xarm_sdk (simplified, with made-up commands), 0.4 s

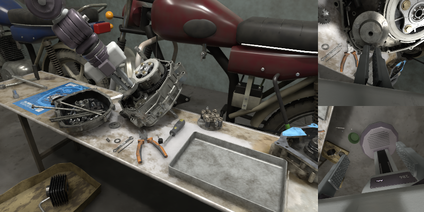R 306 43 493, 0 0 -100, 0 -100 0, 104. L 371 610 154, 59 11 -80, 81 -6 59, 9. Camera 288 14 406, 25 85 -47, 96 -29 0
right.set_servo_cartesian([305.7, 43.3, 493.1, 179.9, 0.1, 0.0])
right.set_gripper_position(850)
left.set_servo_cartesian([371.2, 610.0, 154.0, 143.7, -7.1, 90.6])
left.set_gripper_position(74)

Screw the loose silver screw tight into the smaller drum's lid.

right.set_servo_cartesian([305.8, 43.3, 493.1, 179.9, 0.1, 0.1])
left.set_servo_cartesian([369.0, 610.7, 151.1, 150.6, -23.1, 64.8])
left.set_gripper_position(55)
